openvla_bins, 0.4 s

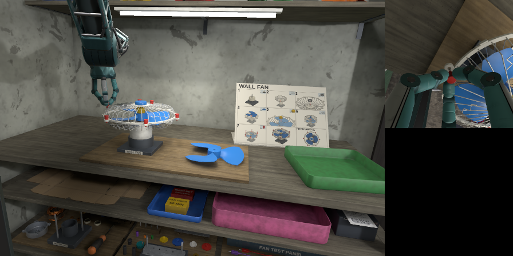R -342 -103 984, 1 97 26, 98 4 -20, 9, tips 0 -9 151, 13 8 151, -11 7 151. Base. Camera 370, 5 -96 -27

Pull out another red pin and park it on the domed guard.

136 116 123 127 129 125 0 128 128 128 128 128 128 128 128 128 128 128 128
